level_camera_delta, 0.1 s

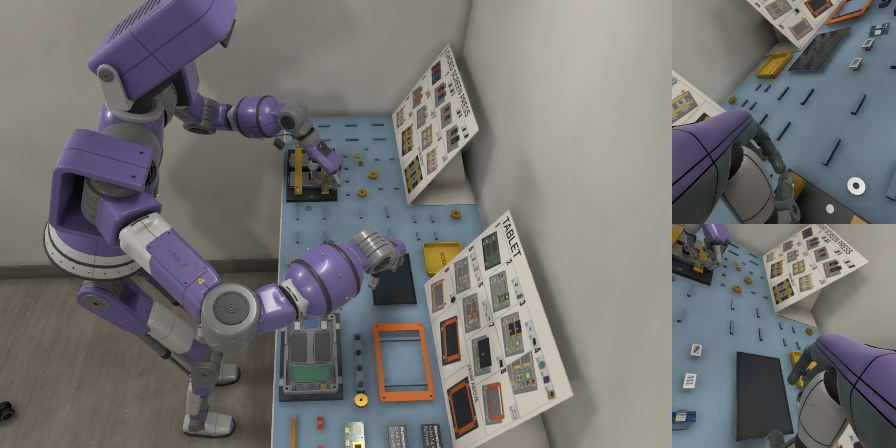R 104 989 763, 0 100 0, 49 0 87, 36, tips 15 11 112, 15 82 114, 6 43 74, -10 40 66. L -26 1068 1127, -1 100 -1, -88 0 47, 5, tips 18 -32 107, 18 -59 109, 6 -45 65, -10 -42 57. Base. Camera 1112, 0 74 68, 100 0 0

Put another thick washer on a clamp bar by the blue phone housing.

R500500500t500500500i499500499m500500500r500500499 L500505500500500500496t500496498i501506497m500500500r500501501 B500500500
